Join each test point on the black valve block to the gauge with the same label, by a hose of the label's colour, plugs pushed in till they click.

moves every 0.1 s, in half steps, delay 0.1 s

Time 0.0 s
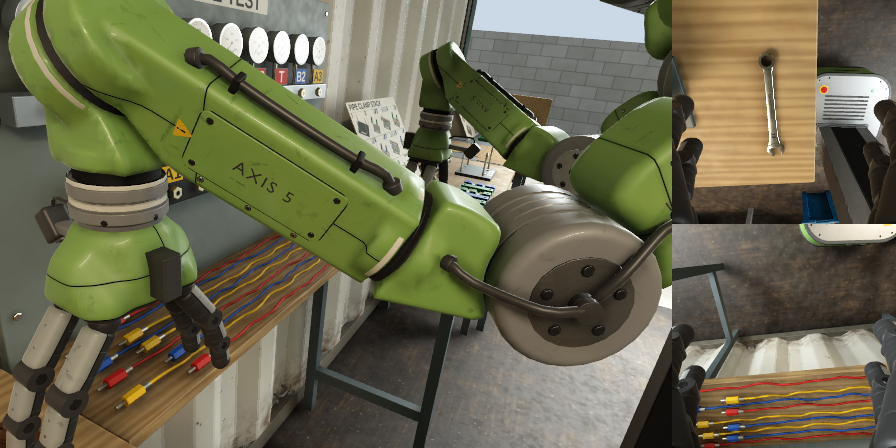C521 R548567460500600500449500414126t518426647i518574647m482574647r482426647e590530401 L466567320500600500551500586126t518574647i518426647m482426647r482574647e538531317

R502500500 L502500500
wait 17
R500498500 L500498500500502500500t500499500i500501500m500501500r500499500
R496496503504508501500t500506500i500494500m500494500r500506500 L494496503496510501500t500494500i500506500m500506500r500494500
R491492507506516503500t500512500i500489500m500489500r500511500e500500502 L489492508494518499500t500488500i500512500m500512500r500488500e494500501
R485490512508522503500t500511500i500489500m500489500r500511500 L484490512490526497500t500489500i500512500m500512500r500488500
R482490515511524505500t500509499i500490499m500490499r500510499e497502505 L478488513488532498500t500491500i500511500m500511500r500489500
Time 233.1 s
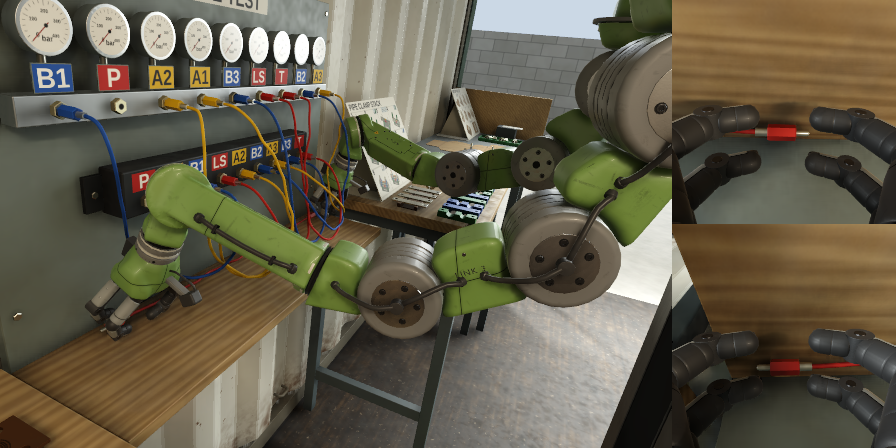C521 R501606547472595513457500410032t518476631i518524631m482524631r482476631e575555486 L429606401461590518457500410032t518524630i518476630m482476631r482524630e526564368

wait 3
R483500508497500494500t500505500i500495500m500495500r500505500 L483502508497500494500t500495500i500505500m500505500r500495500
R466504517494500489500 L468506516494500487500
R458508520492500485500i500495500m500495500r500505500 L460508520492500485500i500505500m500505500
R466516515492500485500t500502500i500496500m500496500r500504500 L468516516492502485500t500498500i500504500m500504500r500497500
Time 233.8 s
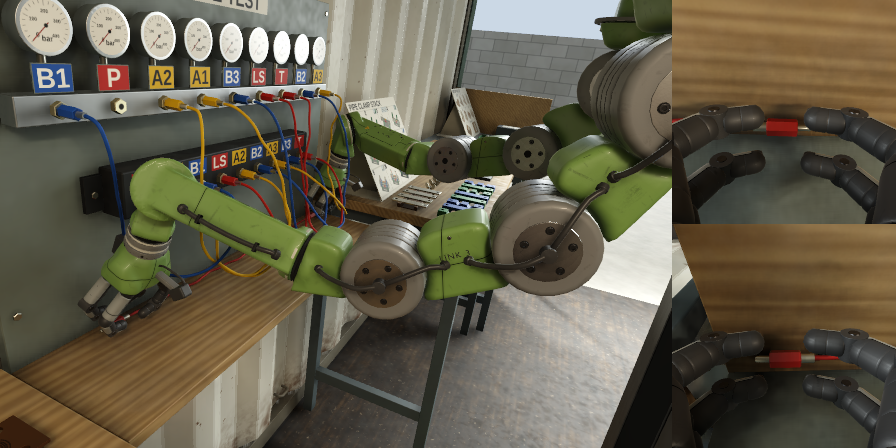C521 R496607550477597510457499410024t518480631i518520631m482520631r482480631e569548490 L425607403467593516457500410024t518520630i518480630m482480631r482520630e521559371

R483516506496500488500t500502500r500502500 L483520508494502489500t500498500
R503518495499500492500t500500499i500497498m500497498r500504498 L502522500497500490500t500500499i500503499m500503499r500497499
R520512483497500492500t500506496i500489494m500489494r500512494 L522516487494498487500t500494496i500512494m500512494r500488494
R533502473495500491500t500500499i500498499m500498499r500502499e512538486 L535506477492500483500t500500499i500502499m500502499r500498499
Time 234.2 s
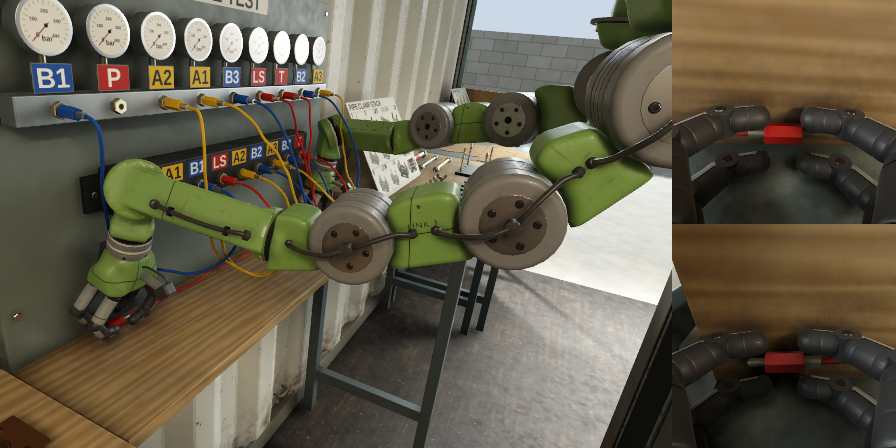C521 R493612551485599507457500410018t518482630i518516630m482516630r482484630e560532496 L422612404476596512456500410018t518518630i518484630m482484630r482517630e512551374

R542500464495496491500t500505499i500493498m500493498r500506498e528574472 L545504472489506481500t500495498i500508497m500508497r500493497e498484498
R547502459497488490500t500498502i500506503m500506503r500493503 L548504467489512481500t500502503i500494504m500494504r500506504e503492494
R547498457497478494500i500505503m500506503e532564467 L547500463492522485500i500494503m500494503r500505503e511506488
R544500454497468496500m500506503 L547502461495532491500
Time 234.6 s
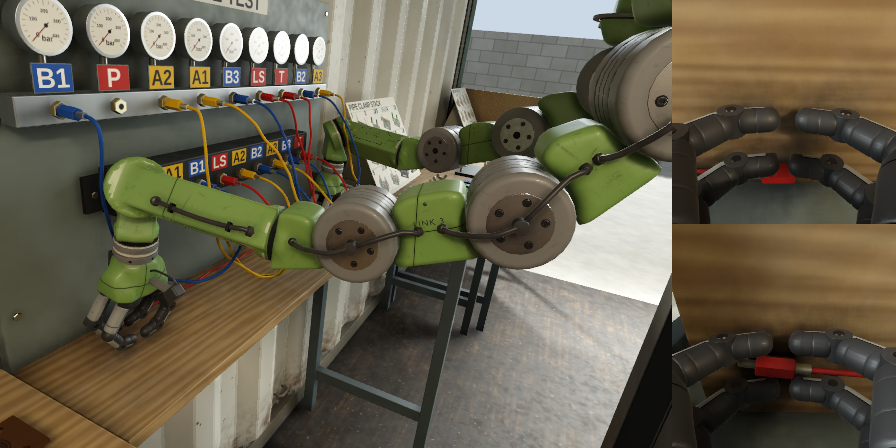C521 R501612544492600503462500407012t518485629i518513629m482513629r482487629e564544492 L431612398488599506451500413011t518515629i518488629m482488629r482513629e512549373

R542500456499464496500t500499501 L543502462495536495500
R537498459500462498500m500502501 L539498462497538496500m500499500
R535500461500460498500 L538498465498538498500
R535500461500460498500m500502501 L536498465498538498500
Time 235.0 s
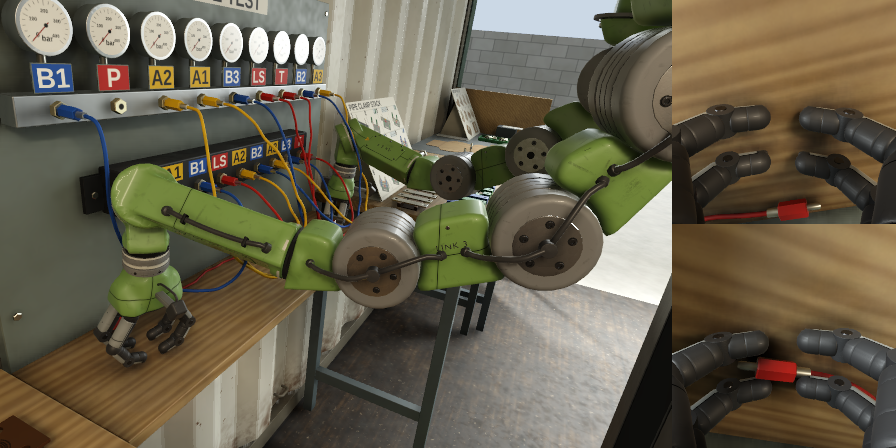C521 R509613535492600501488500401018t518483631i518517631m482516630r482483630e572556485 L440613390494600506430500429018t518517631i518483630m482483631r482517630e518554369

R535498461498462500500 L536500465498538498500
R533498461498464500500 L536500465498538498500
R528500468500468500500 L532500469500534498500
R523500473500474498500 L525498476500526498500
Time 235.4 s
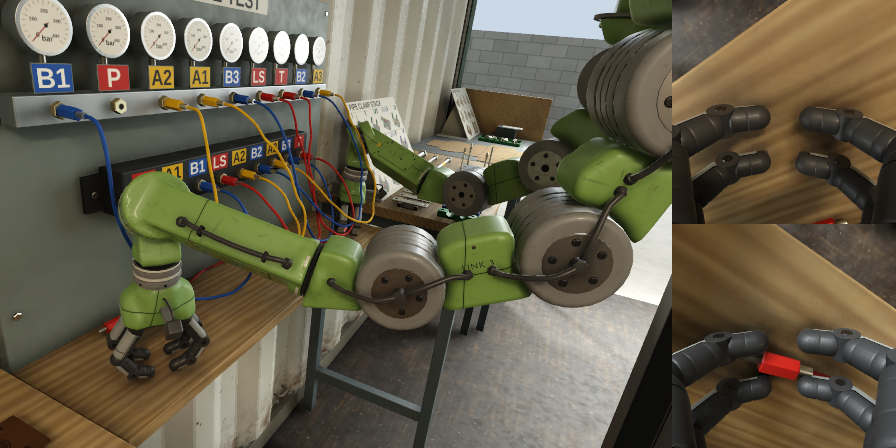C521 R516613527492600499515500401018t518483631i518517631m482517631r482483630e578563479 L447613383496600507413500451018t518517631i518483630m482483631r482517630e525558365

R514500484500484498500 L514500486500514500500
hold
L502498500
hold
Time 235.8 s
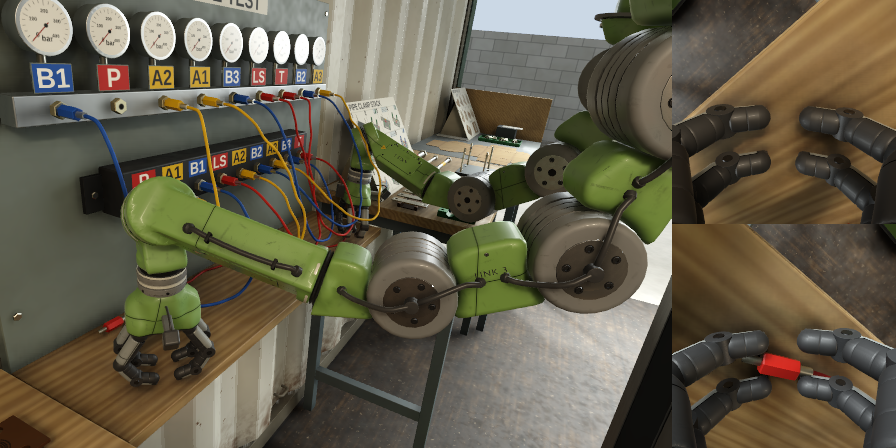C521 R518613525493600498525500403018t518483631i518517631m482517631r482483630e581564476 L449613381497600507409500459018t518517631i518483630m482483631r482517630e527559363

L502498500
hold
hold
R502500500
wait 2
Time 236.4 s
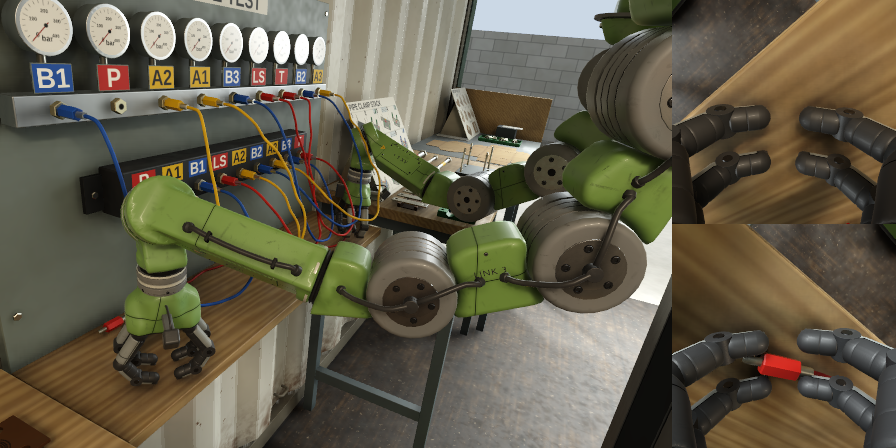C521 R518613525493600498525500403018t518483631i518517631m482517631r482483630e581564476 L450613381497600507409500459018t518517631i518483630m482483631r482517630e527559363

hold
R502480500t500495500i500506500m500506501r500495501 L502480500t500505500i500495500m500495500r500506500
R502464500500502502500t500492500i500509500m500511501r500492501e496496503 L502462500500498500500t500508500i500491500m500491500r500509500e496478503
R502464500503514506500m500509500 L502462500503488504500
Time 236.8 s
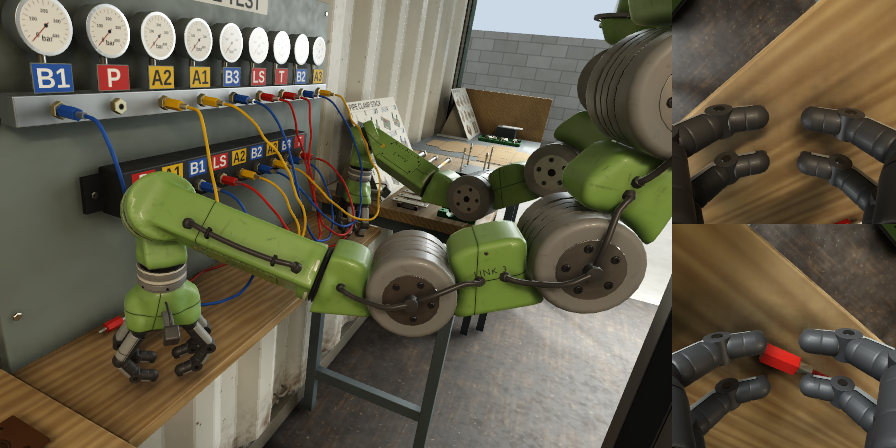C521 R518610525493600498524500403023t518480631i518519631m482520631r482481631e581564477 L449611381496600507409500458023t518520631i518481631m482481631r482519630e527559363

R502476498503526510500m500504499r500495500 L504476501505474507500
R499486496504532512500m500500499 L502488502506468511500
R497490496504534512500 L502492502506466511500
R499494496504534512500 L503494504508466511500
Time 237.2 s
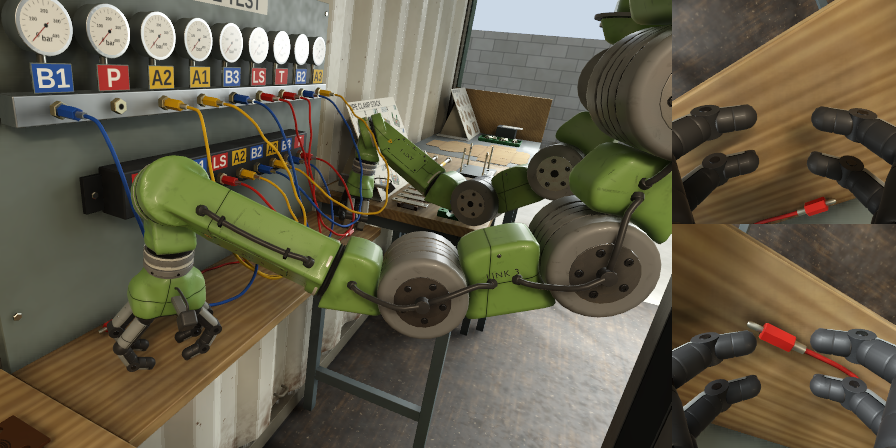C521 R518606525486599502506503400034t518475631i518525631m482526631r482475631e582566475 L449606382489599509418496443035t518525631i518474631m482474631r482525630e530559363

R500494498506534511500 L501494504508466511500
R499494496506534511500 L503496504506466511500
R497494496506534513500 L503496504506466511500
R499496496506534513500 L502496502508466511500
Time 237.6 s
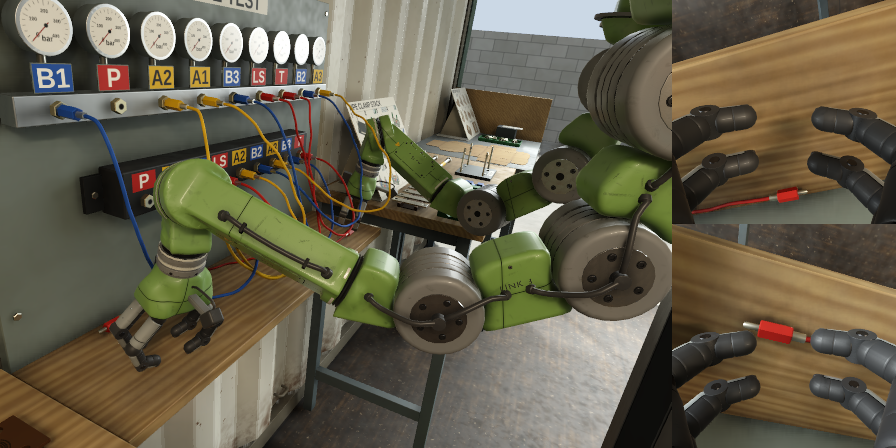C521 R517605524479597510480506402035t518475631i518525631m482526631r482474631e586570472 L449605382479597509436493424035t518525631i518474631m482474631r482525630e535563362

R499496496506534511500 L502494502508466511500
R497496496504534512500 L503496504506466511500
R498496498504534512500 L503496504506466511500
R499496496506534513500 L501496504508466511500
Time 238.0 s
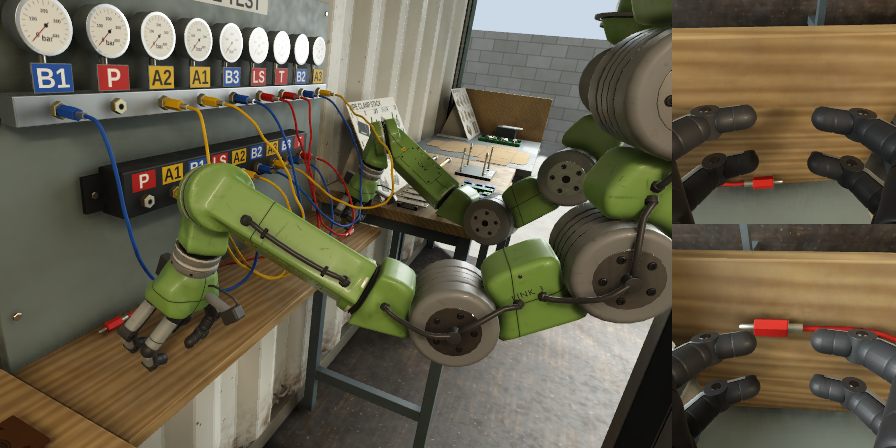C521 R516604524474595519456506411035t518475631i518525631m482526631r482474631e589573468 L449604383469595507457493410035t518525631i518474631m482474631r482525630e540567362

R499496496506534513500 L501494504508466511500
R497494496506534511500 L503496504506466511500
R497494496504534512500 L503496504506466511500
R499496496506534511500 L503496504508466511500
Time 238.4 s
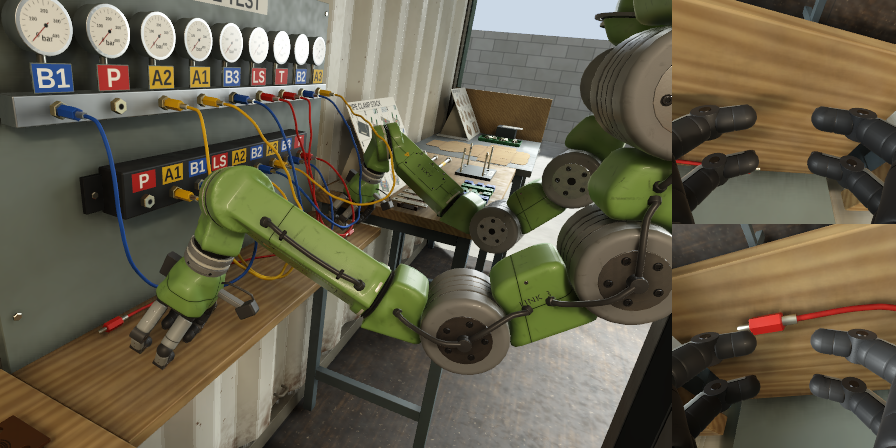C521 R516603524472591530434505425035t518475631i518525631m482526631r482474631e591575464 L449604384460591503482495402035t518525631i518474631m482474631r482525630e544570363

R499496496506534511500 L503494504508466511500
R497496496506532511500 L501496504506468511500
R498496498503526510500 L501496504505472509500
R500498498503516506500 L500496502503484506500
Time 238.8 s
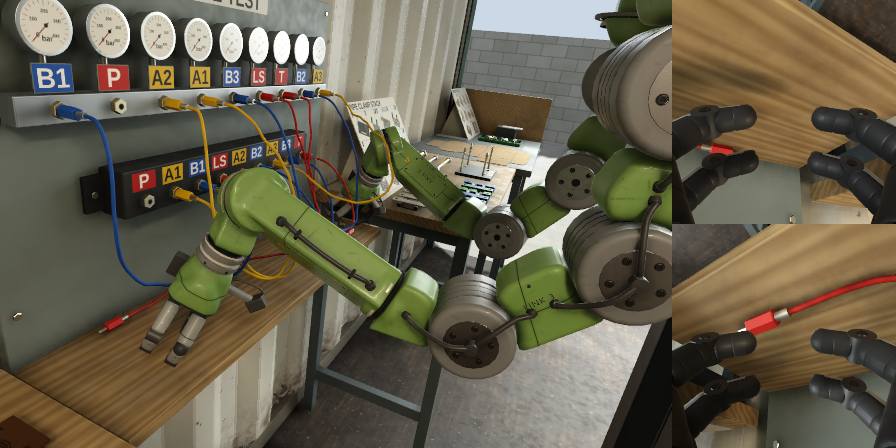C521 R515603523473588539418501443035t518475631i518525631m482526631r482474631e592577461 L448603385453588496506499400035t518525631i518474631m482474631r482525630e547572364

L502498500
hold
hold
hold
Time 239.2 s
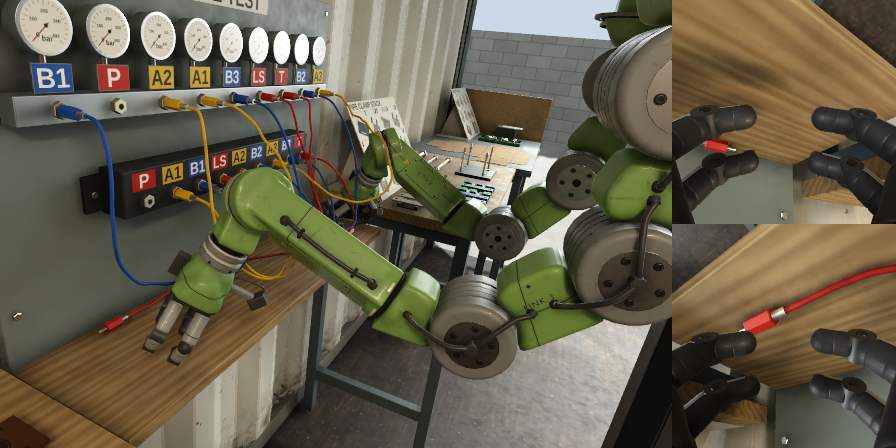C521 R515603523474587541416500446035t518475631i518525631m482526631r482474631e592577460 L448603385451587495511500401035t518525631i518474631m482474631r482525630e548572364

hold
hold
L491500507500508500500t500499500
L478502515500518498500i500502500m500502500r500499500
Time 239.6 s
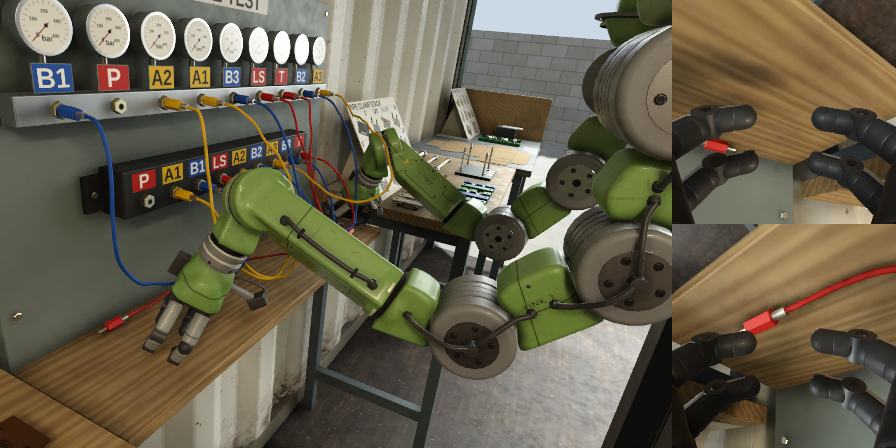C521 R515603523474587541416500446035t518475631i518525631m482526631r482474631e592577460 L448603385452587495510500401035t518525631i518474631m482474631r482525630e548572364

L465504523499528496500
L459506528499534494500
L458504530499536494500r500499500
L458504532499536496500
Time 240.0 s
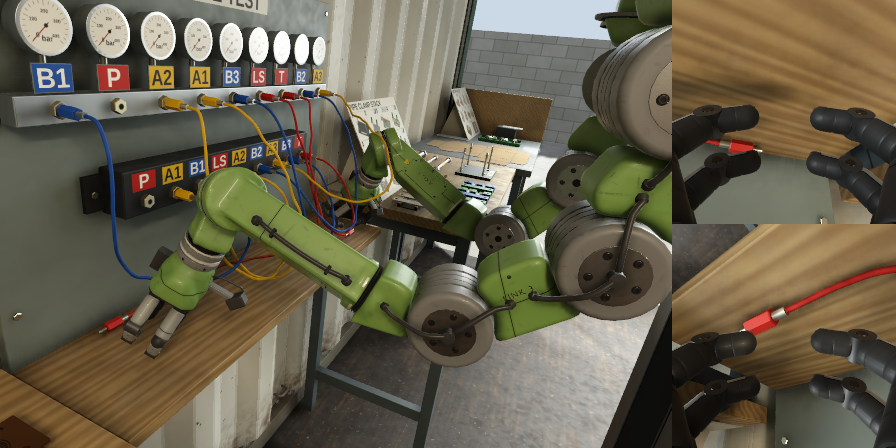C521 R515603523474587541416500446035t518475631i518525631m482526631r482474631e592577460 L440604391455589504489499401032t518524631i518476630m482476631r482525630e541570366

L456504532499536496500
L458504530499534496500
L463502525501530496500
L472502520501524496500
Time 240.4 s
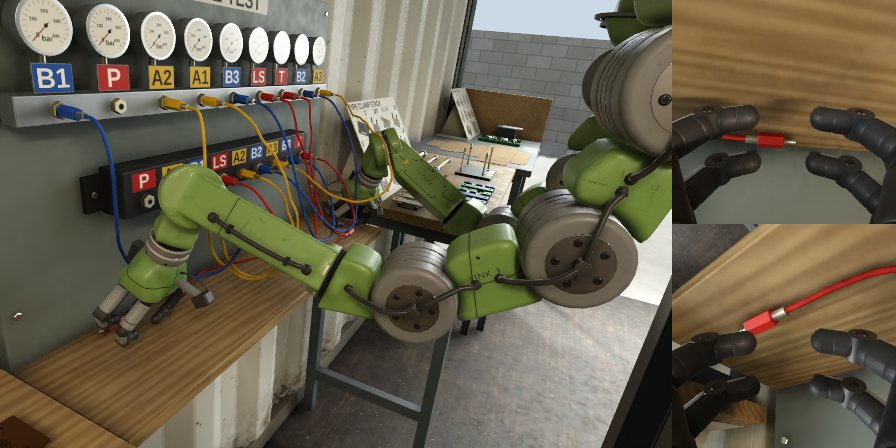C521 R515603523474587541416500446035t518475631i518525631m482526631r482474631e592577460 L431606398460591514464499407032t518524631i518476630m482476631r482524630e530564368

L485500510500514498500
hold
L504498499
hold
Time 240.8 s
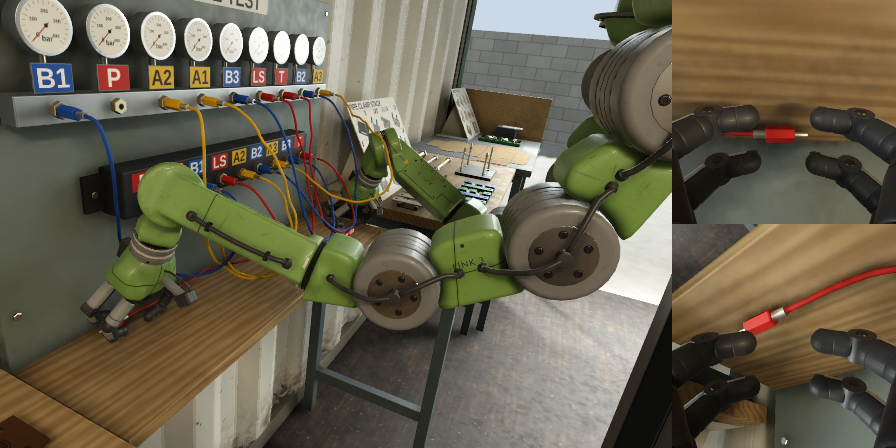C521 R515603523474587541416500446035t518475631i518525631m482526631r482474631e592577460 L428606400463591518456500410032t518524631i518476630m482476631r482524630e525561368

hold
hold
L485502508497500494500t500495500i500505500m500505500r500495500
L468506518494500487500
L463510521492498485500i500505500m500505500r500495500
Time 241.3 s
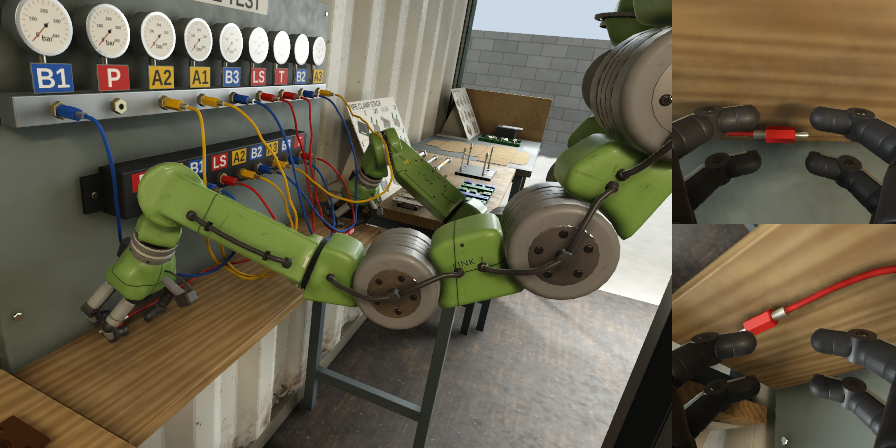C521 R515603523474587541416500446035t518475631i518525631m482526631r482474631e592577460 L427606400465592517456500410030t518523631i518477630m482477631r482523630e523559369

L470516518492498487500t500497499i500504500m500504500r500496500
L485520510495500491500
L502520500497500490500t500500499i500503499m500503499r500497499
L523516489494500487500t500495497i500511495m500511495r500489495
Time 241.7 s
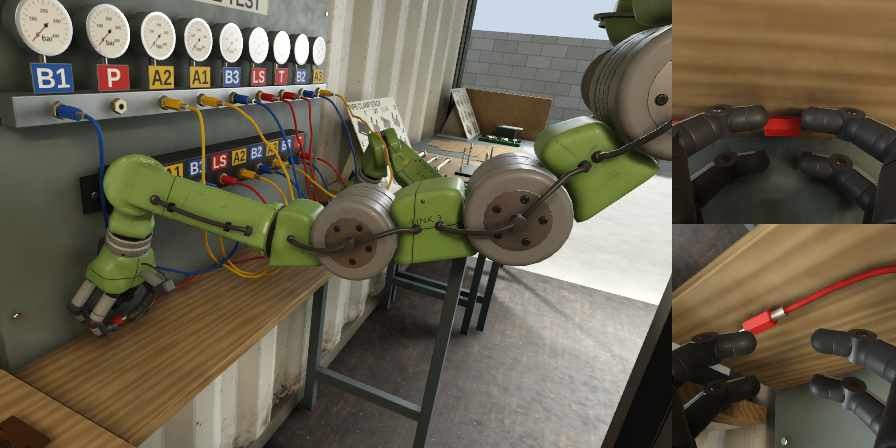C521 R515603523474587541416500446035t518475631i518525631m482526631r482474631e592577460 L421610404474596512457500410020t518518630i518482630m482482631r482518630e512548374

L535506479492500483500t500501500i500501499m500502499r500499499
L545506472489506481500t500495498i500507497m500507497r500493497
L548504467489514481500t500501502i500494503m500494503r500505503
L550502465492524485500r500505503
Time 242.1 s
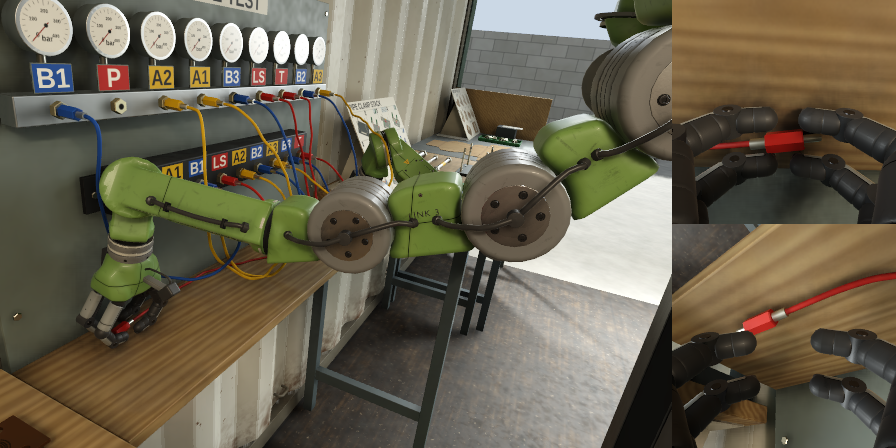C521 R515603523474587541416500446035t518475631i518525631m482526631r482474631e592577460 L427613400485599507455500411012t518516629i518488628m482489628r482512628e511547374

L547500463495532491500
L543500462495536497500i500498501
L540498464498538498500
L538498467500538498500
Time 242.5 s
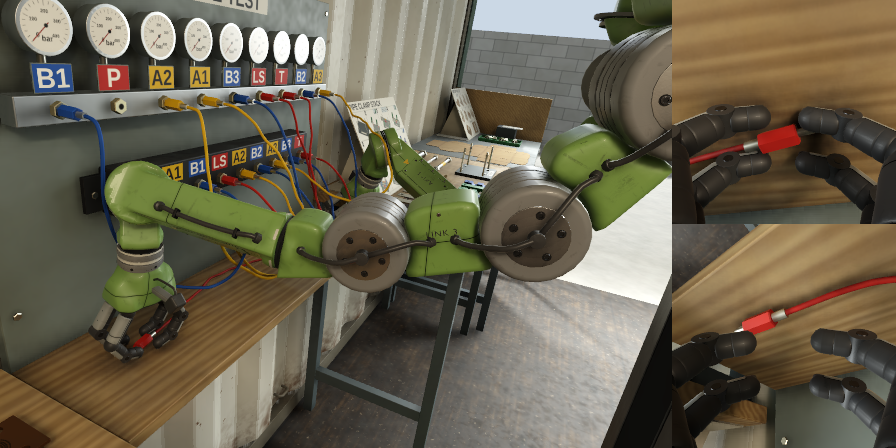C521 R515603523474587541416500446035t518475631i518525631m482526631r482474631e592577460 L437613393493600505438500422017t518517630i518483631m482483631r482517631e516552370

L538498467500538498500
L538500467498538498500
L536500469498536500500
L530500472500532500500
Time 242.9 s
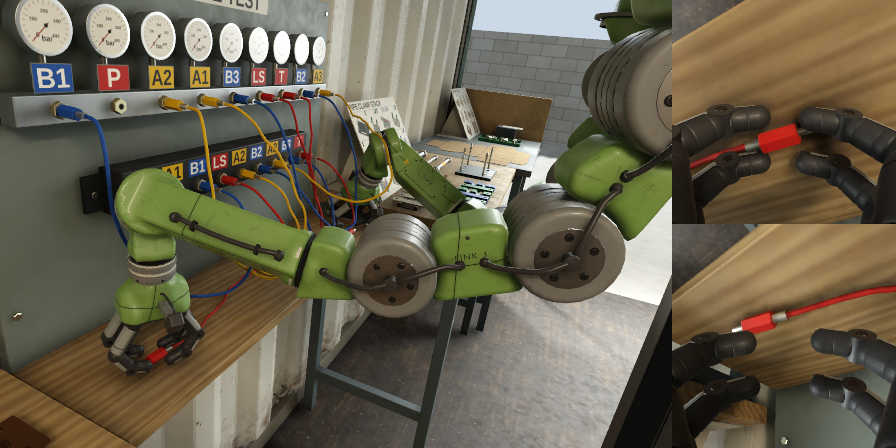C521 R515603523474587541416500446035t518475631i518525631m482526631r482474631e592577460 L444613386495600506418500442018t518517631i518483631m482483631r482517631e523556366

L525500476500526498500
L514498486500516498500
L505498495
hold
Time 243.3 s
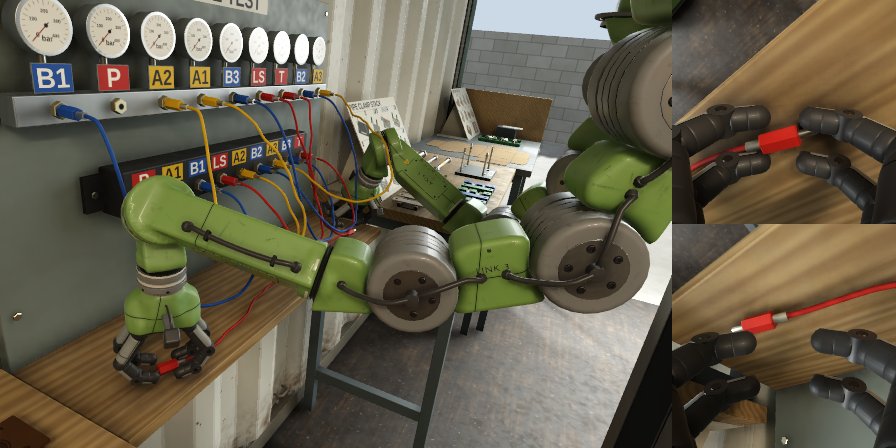C521 R515603523474587541416500446035t518475631i518525631m482526631r482474631e592577460 L449613381497600507409500459018t518517631i518483631m482483631r482517631e527558363

hold
Rt500497500i500503500m500503500r500497500 L502480500t500505500i500495500m500495500r500505500
L504462499500496502500t500509500i500491500m500491500r500509500
R502498500m500502500 L502464500503486506500i500492500
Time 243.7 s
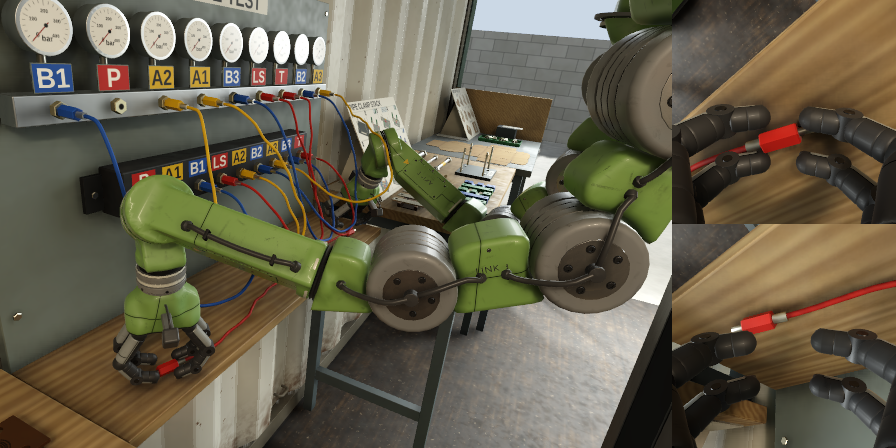C521 R515603523474587541416500446036t518474631i518526631m482526631r482474631e592577460 L449612381497600507409500459019t518518631i518482631m482482631r482518631e527557363

L502478502505474507500
R500498502500502500500 L503486504505468509500
L503490504506466511500
L502494502506466511500
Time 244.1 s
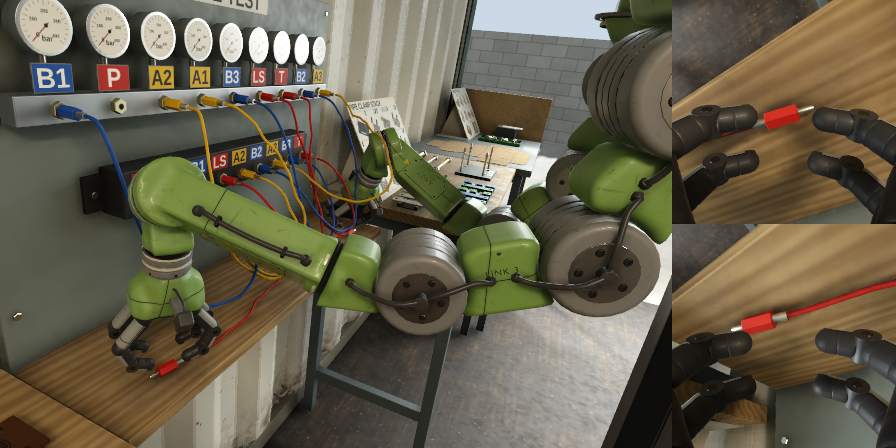C521 R515603524474587541415500447040t518472631i518528631m482528631r482471631e592577460 L449606382491599509417497445035t518526631i518475631m482474631r482526631e530558363

R502498500500502502500 L502494502508466511500
L503494504508466511500
R502498502500502500500 L503496504506466511500
L503496504506466511500
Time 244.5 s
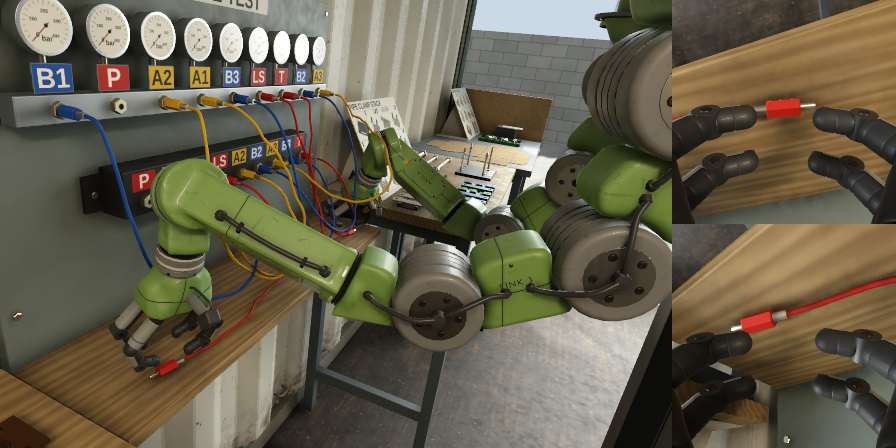C521 R515602524474587542415500448040t518472631i518528631m482528631r482471631e592577460 L449605382480597510434494425035t518526631i518475631m482474631r482526631e535563362

L503496504508466511500
R500500500500502500500 L501494504508466511500
R500498500 L503496504506466511500
R500498500 L503496504506466511500
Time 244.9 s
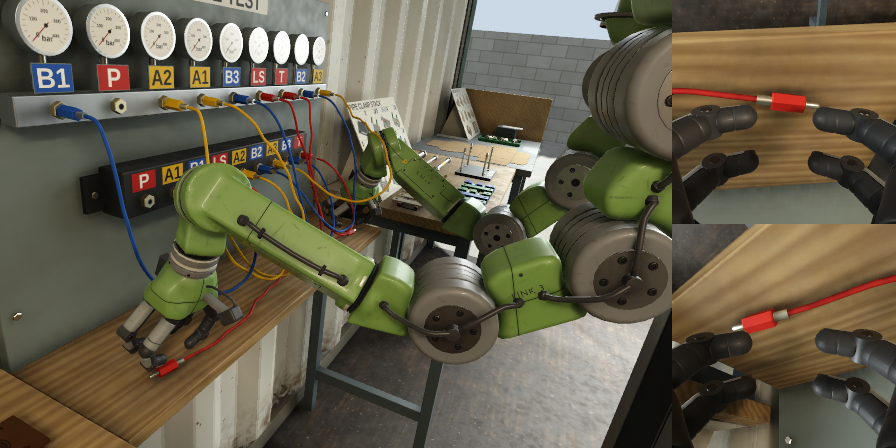C521 R515603524475587542414500449040t518472631i518528631m482528631r482471631e592577460 L449605383470595508455493411035t518526631i518475631m482474631r482526631e540566362

R500498502 L503496504506466511500
R500498502500502500500 L501494504508466513500
L503496504508466511500
L503496504506466511500
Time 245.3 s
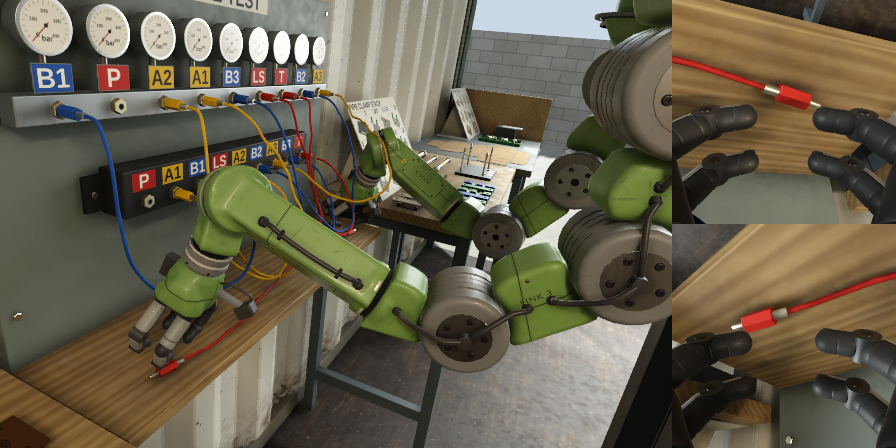C521 R514602525475587542414500450040t518472631i518528631m482528631r482471631e591577461 L449604384460592503479495402035t518526631i518475631m482474631r482526631e545569363

R502500500500502500500 L501496504506466511500
L501496504506468511500
L501496504505472509500
R500498500 L502496502503484506500
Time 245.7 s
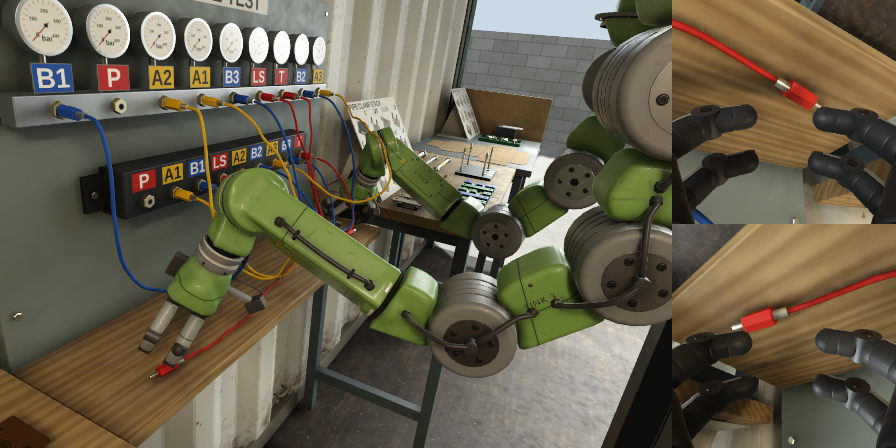C521 R514603525476587542413500451040t518472631i518528631m482528631r482471631e591577461 L448603385453588497504498400035t518526631i518475631m482474631r482526631e548571364

hold
R502498500
L502500500
R502500500500502500500 Lt500498500i500502500m500502500r500498500
R500504502500512500500 L504506501t500496499i500504498m500504498r500496498
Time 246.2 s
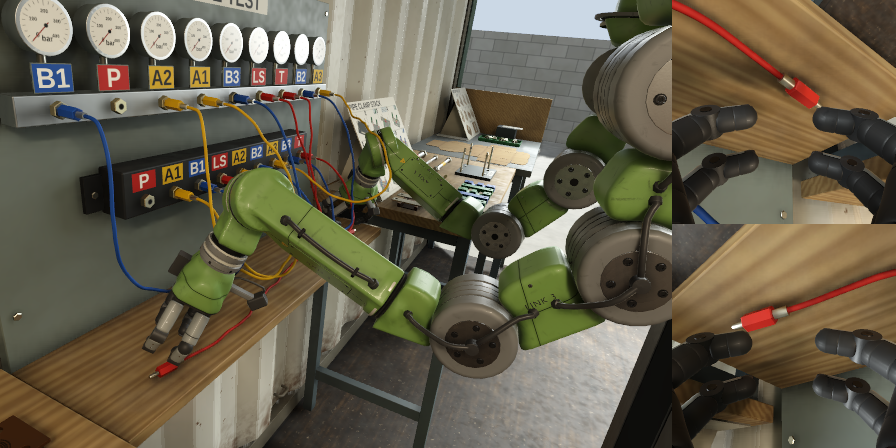C521 R514603525476587542413500451040t518472631i518528631m482528631r482471631e591577461 L448603385451587494511500401035t518526631i518475631m482474631r482526631e548572364

R500512502500522500500 L506512501502500500500t500498500i500502500m500502500r500498500
R500520502500528502500 L506520503t500497499i500504498m500504498r500496498
R500524502500526502500 L506524501t500495498i500509497m500509497r500491497
R500526502500520500500 L504526501t500501501i500499501m500499501r500501501
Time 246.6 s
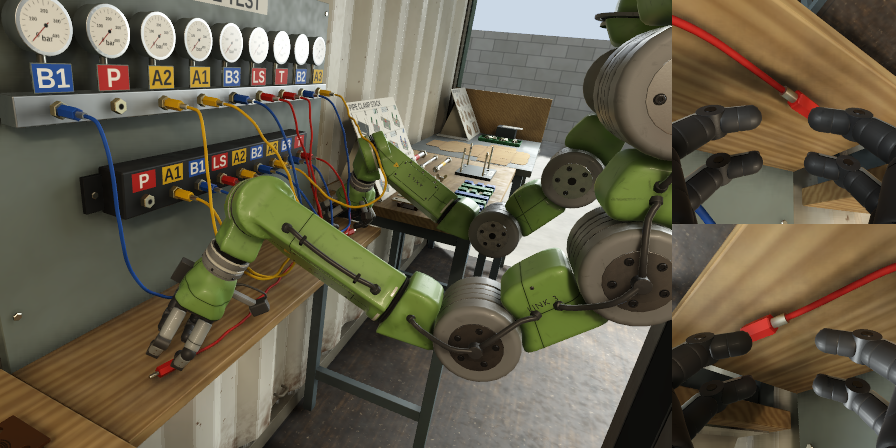C521 R514606526482587546406499465040t518472631i518528631m482528631r482471631e589576461 L449606385451587495511500401027t518522630i518478629m482478629r482522629e549573364

R500526500500512500500 L504526501
R500520500 L502520502r500505502
R502514500 L502514500t500501500
hold
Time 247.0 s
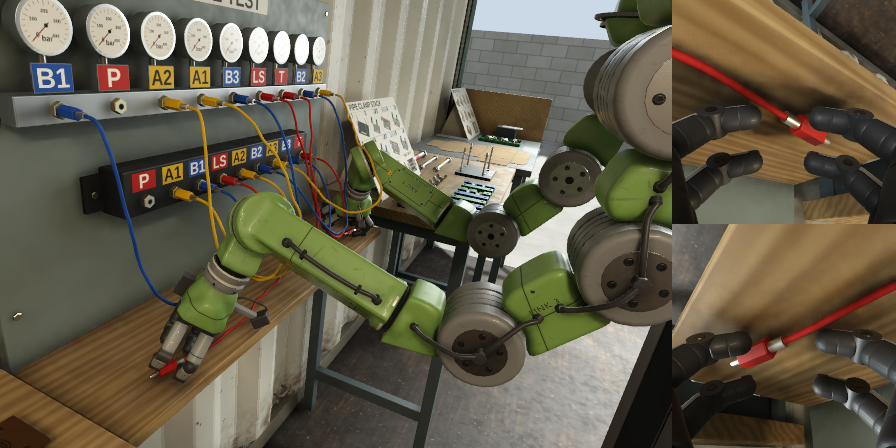C521 R514611526486587547404499472040t518472631i518528630m482528631r482471631e588576461 L450611386451587495511500401030t518523631i518477631m482477631r482523631e551574364

Rt500499500
hold
hold
hold
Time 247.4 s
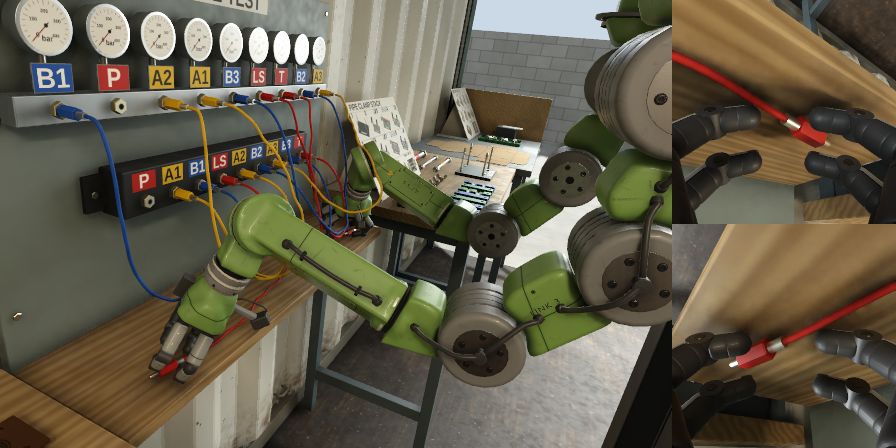C521 R514611526486587547404499472040t518472630i518528630m482528631r482471631e588576461 L450611386451587495511501401030t518523630i518477630m482476631r482523631e551574364

Rt501499501i500501501
Rt500505501i500496501m500495500r500505500 Lt500494500i500505500m500505500r500495500
hold
Rt500504500i500495500m500495500r500505500 Lm500505500r500495500
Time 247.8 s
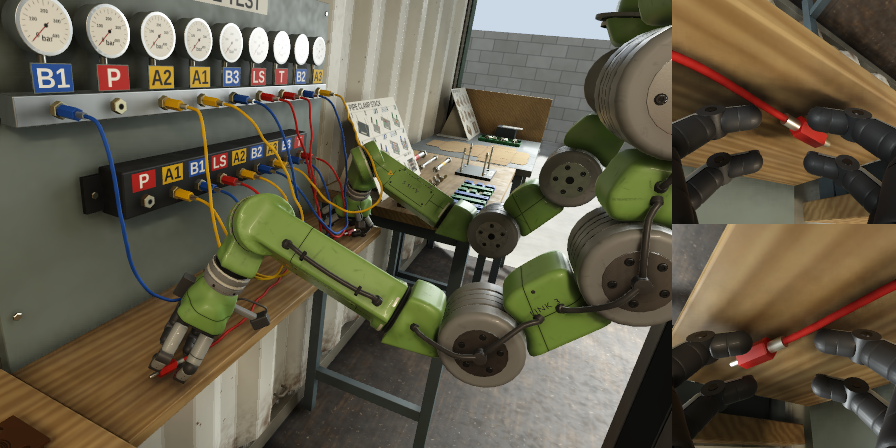C521 R514611526486587547404499472037t518474631i518527630m482526631r482473631e588576461 L450611386451587495511501401025t518520630i518479630m482479631r482521631e551574364

Rt500502500i500495500m500495500r500505500 Li500504501m500505500r500495500
Ri500495500m500495500r500505500 Lt500499501i500504501m500505500r500495500
Rt500502500i500495500m500495500r500505500 Lt500498501i500504501m500505500r500495500
Rt500503500i500495500m500495500r500505499 Lt500497500i500505500m500505500r500495500
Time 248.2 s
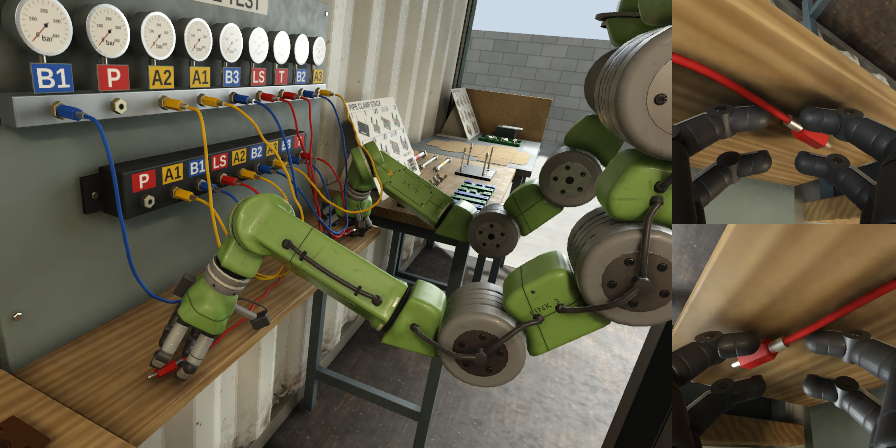C521 R514611526486587547404499472028t518477630i518521630m482520631r482479631e588576461 L450611386451587495511500401017t518517630i518484630m482485631r482515631e551574364

Ri500496501m500495500r500505500 Lt500496500i500505500m500505500r500495500
R502502498t500503501i500496501m500495500r500505500 Lt500496500i500505500m500505500r500495500
Rt500504501i500496501m500495500r500505500 Lt500501500i500505500m500505500r500495500
Rt500504500i500495500m500495500r500505500 Li500505500m500505500r500495500
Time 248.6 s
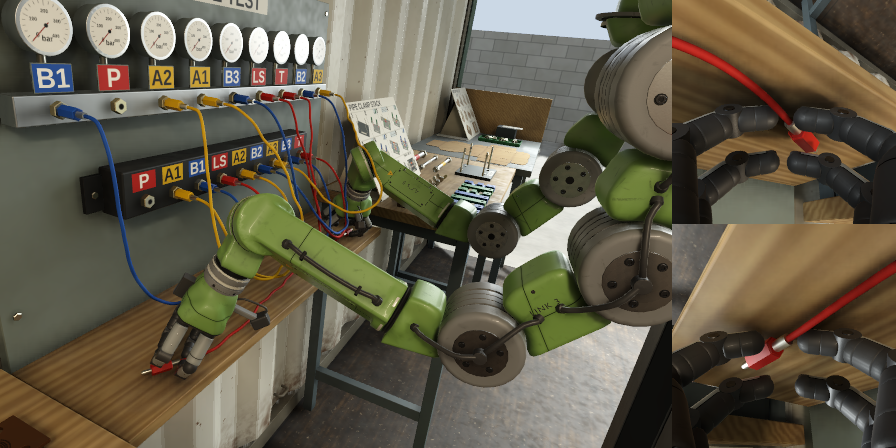C521 R514611526486587547404499472020t518481630i518516630m482515631r482485631e588576461 L450611386451587495511500401008t518513630i518489630m482490631r482510631e551574364

Rt500504500i500495500m500495500r500505500 Li500505500m500505500r500495500
Rt500504500i500495500m500495500r500505500 Li500505501m500505500r500495500
Rt500501501i500495501m500495500r500505500 Li500505500m500506499r500494499
Rt500498501m500495500r500505500 Li500505500m500507499r500494499
